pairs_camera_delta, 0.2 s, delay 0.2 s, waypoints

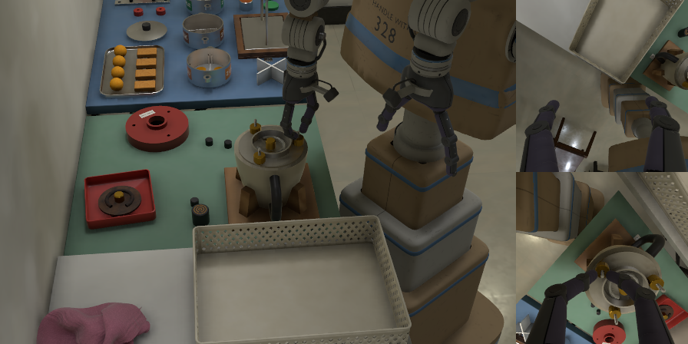R 86 -88 1508, 0 76 65, -67 48 -56, 12, tips 0 -15 146, 0 14 147. L 257 -44 1162, 0 76 65, -63 -51 59, 126, tips 0 75 146, 0 -74 147. Base. Camera 1103, 0 -76 -65

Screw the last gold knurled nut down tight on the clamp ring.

R: position x=+0 y=+8 z=+6 rotation rx=+0.0 ry=+14.3 rz=+12.1 grip=-1 thumb thumb_x=+0 thumb_y=+1 thumb_z=+0 index index_x=+0 index_y=-1 index_z=+0 | L: position x=+0 y=+0 z=+0 rotation rx=-0.1 ry=+0.0 rz=+0.0 | base forward=+0 left=+0 turn_left=+0.0
